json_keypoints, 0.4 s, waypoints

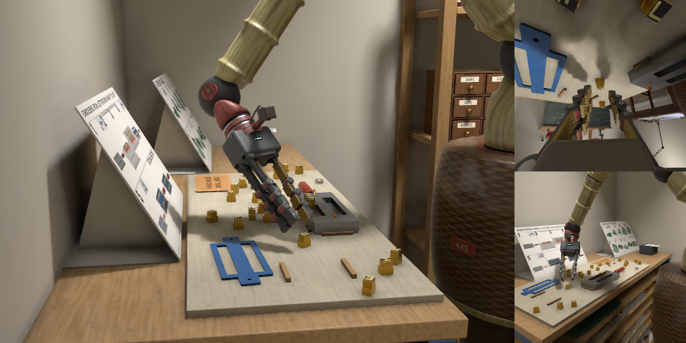R 569 -65 907, -16 71 -69, -97 -22 0, 32. Base. Camera 1088 713 1197, -48 -85 -22, -87 50 -1
{"arm": {"points": [588.1, -150.1, 989.7, 594.0, -59.6, 906.9, 543.2, -71.3, 906.8]}, "base": [0.0, 0.0, 0.000]}

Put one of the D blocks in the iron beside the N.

{"arm": {"points": [576.3, -95.2, 1040.8, 587.6, -47.0, 929.1, 542.7, -57.4, 929.6]}, "base": [0.2, 0.0, 0.000]}
